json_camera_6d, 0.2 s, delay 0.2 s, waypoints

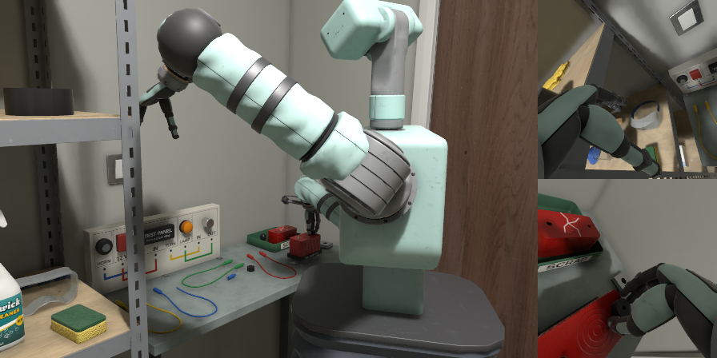R 152 182 1569, -1 98 19, 43 -17 89, 32, tips 13 17 104, 18 61 105, 3 61 105. L -249 -98 961, -2 98 18, 98 5 -21, 81, tips 13 10 103, 18 -89 104, 3 -90 105. Base. Camera 564, 2 -98 -18
{"right": {"position": [0.152, 0.182, 1.569], "rotation": [-0.904, -0.091, 0.417, 0.427, -0.167, 0.889], "gripper": 0.032, "thumb": [0.013, 0.017, 0.104], "index": [0.018, 0.061, 0.105], "middle": [0.003, 0.061, 0.105]}, "left": {"position": [-0.249, -0.098, 0.961], "rotation": [0.219, -0.176, 0.960, 0.976, 0.055, -0.213], "gripper": 0.081, "thumb": [0.013, 0.010, 0.103], "index": [0.018, -0.089, 0.104], "middle": [0.003, -0.090, 0.105]}, "base": [0.000, 0.000, 0.000]}

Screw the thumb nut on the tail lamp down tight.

{"right": {"position": [0.152, 0.182, 1.567], "rotation": [-0.997, -0.030, 0.065, 0.070, -0.186, 0.980], "gripper": 0.003, "thumb": [0.015, 0.046, 0.095], "index": [0.017, 0.041, 0.100], "middle": [0.003, 0.048, 0.102]}, "left": {"position": [-0.248, -0.098, 0.960], "rotation": [0.218, -0.176, 0.960, 0.976, 0.055, -0.212], "gripper": 0.081, "thumb": [0.013, 0.010, 0.103], "index": [0.018, -0.089, 0.104], "middle": [0.003, -0.090, 0.105]}, "base": [0.000, 0.000, 0.000]}
